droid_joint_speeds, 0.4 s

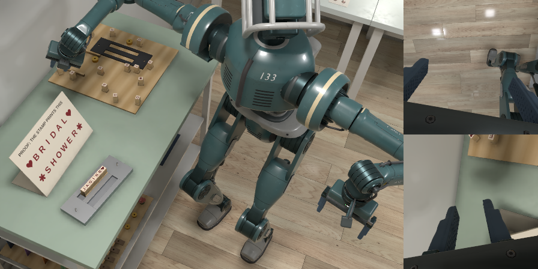R joints 51 93 -51 107 -118 98 156, 353 -589 229, 0 -52 -85, -59 69 -42, 34. L joints -39 84 65 120 100 -115 27, 296 433 302, 0 0 -100, 0 -100 0, 110. Torso joints 380. Base. Camera 1044 499 1456, -50 -35 -79, -63 78 5

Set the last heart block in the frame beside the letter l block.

[-0.10, 0.30, -0.25, -0.16, 0.21, -0.52, 0.59, 0.69, 0.00, 0.00, 0.00, 0.00, 0.00, 0.00, 0.00, 0.00, 0.000, 0.000, 0.000, 0.000]
